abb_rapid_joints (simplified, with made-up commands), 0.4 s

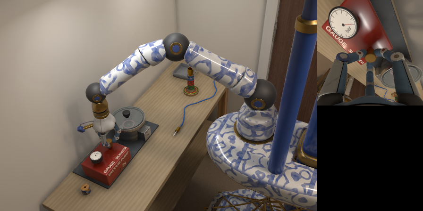R joints -11 54 30 72 -27 61 108, 566 277 117, -1 1 -100, 45 -89 -1, 21, tips 0 -18 146, 17 9 146, -16 9 146. Torso joints 567. Base. Camera -144 919 1066, 44 -63 -64, -86 -51 -9
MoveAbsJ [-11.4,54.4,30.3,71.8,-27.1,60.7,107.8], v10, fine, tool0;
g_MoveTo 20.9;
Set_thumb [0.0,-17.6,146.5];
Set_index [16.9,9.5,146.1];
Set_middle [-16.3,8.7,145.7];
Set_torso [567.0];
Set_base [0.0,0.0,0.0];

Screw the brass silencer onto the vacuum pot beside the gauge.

MoveAbsJ [-14.6,53.0,24.4,71.6,-21.5,59.4,135.6], v60, fine, tool0;
g_MoveTo 6.3;
Set_thumb [0.0,1.4,136.5];
Set_index [-4.1,-3.3,133.3];
Set_middle [2.8,-5.2,132.7];
Set_base [0.0,0.1,0.0];
